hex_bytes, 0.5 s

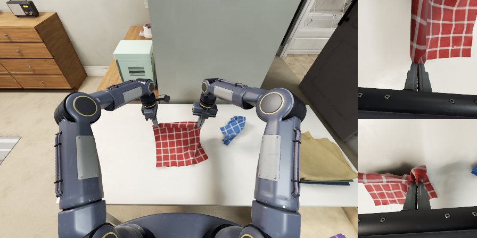R 108 650 533, -14 98 -13, 99 14 -2, 2. L -121 661 545, 14 98 -13, -1 -13 -99, 2. Base. Head 0 49. Camera 1576, 0 75 66, 100 0 0

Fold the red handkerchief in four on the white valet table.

8A68088018028257F9FFF8017577FF82A803801FFF800800800800800
